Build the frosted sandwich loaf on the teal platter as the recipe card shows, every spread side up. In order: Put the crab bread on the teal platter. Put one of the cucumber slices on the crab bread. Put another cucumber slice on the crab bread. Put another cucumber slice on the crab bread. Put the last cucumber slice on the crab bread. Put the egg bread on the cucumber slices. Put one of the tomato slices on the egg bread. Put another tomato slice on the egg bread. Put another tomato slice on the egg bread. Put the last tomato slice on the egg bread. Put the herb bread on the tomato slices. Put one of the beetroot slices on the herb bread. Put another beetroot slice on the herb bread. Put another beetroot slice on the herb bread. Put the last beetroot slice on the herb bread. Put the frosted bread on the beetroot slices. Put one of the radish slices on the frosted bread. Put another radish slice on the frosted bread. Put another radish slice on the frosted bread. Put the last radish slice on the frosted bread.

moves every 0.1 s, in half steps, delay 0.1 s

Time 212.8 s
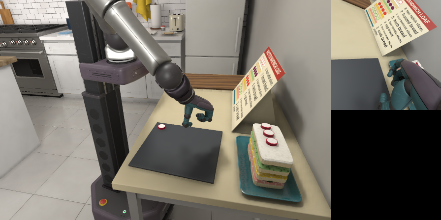C528 R523605412500600499587500550027t516518607i516576608m506543574r490540566l478539559e447490423

R419538585502456501500
R417540589502458501500e479506499
R417538589500460500500e483504500
R418538587499464502500e484506498
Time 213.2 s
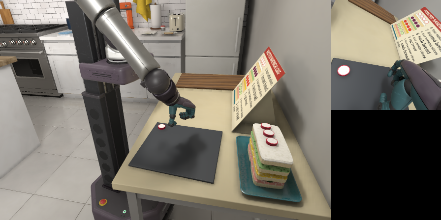C528 R509612427501600500569500572027t516518607i516576608m506543574r490540566l478539559e441492422

R428536578499470502500e485510494
R439534567500478500500e488512493
R456530550502484501500e493514491
R469524536502490501500
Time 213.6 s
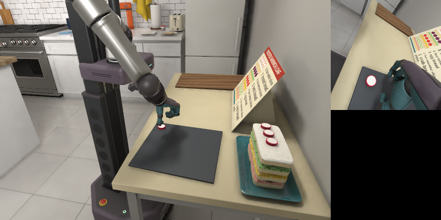C528 R496619442500600499554500584027t516518607i516576608m506543574r490540566l478539559e437493421

R482514519
R493506508500498500500
hold
R499500502
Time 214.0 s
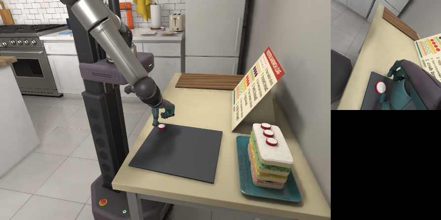C528 R492623446500600500550500587027t516518607i516576608m506543574r490540566l478539559e437495420

hold
R499502502
R497520501
R497540501
R498544499
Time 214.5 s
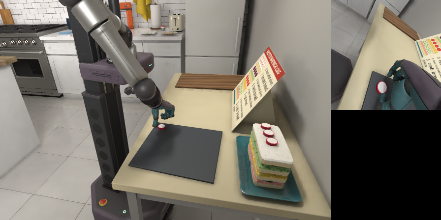C528 R491624446500600500550500587027t516518607i516576608m506543574r490540566l478539559e437496420

R500534500
R499518502
hold
hold
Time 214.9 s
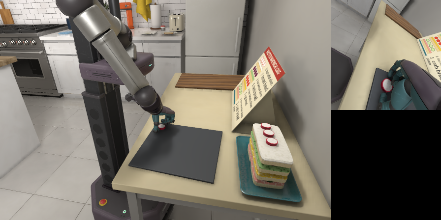C528 R491630446500600500550500587027t516518607i516576607m506543574r490540566l478539559e438502416

Rt501505500i501495500
R497500501
hold
R500498500t500502500i500496501
hold
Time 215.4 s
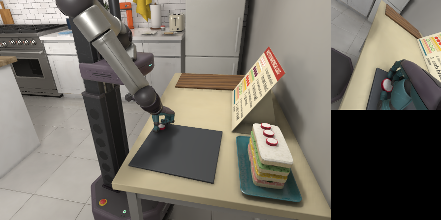C528 R491630446500600500550500587020t517522607i517571607m506543574r490540566l478539559e438502416

Rt500501500i500498500
Rt500499500
Rt500501499i500498499m500500498r500501499l501500499
Rm500500497r500501498l501500498
